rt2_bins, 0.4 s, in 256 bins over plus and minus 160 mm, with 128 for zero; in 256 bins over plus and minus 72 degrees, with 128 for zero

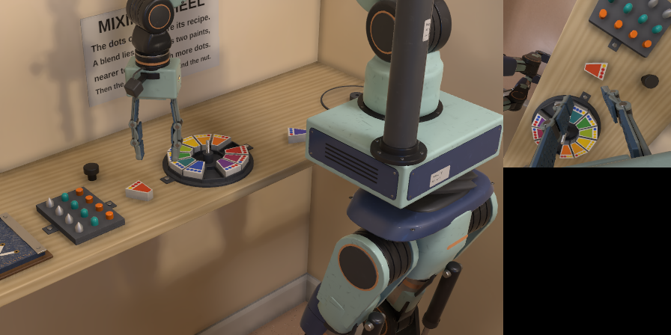R 392 276 88, 1 1 -100, 71 70 1, 56. Base. Camera -773 1053 861, 65 -57 -51, -66 -75 1

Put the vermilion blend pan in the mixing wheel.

0 123 161 110 129 128 83 151 128 128 128
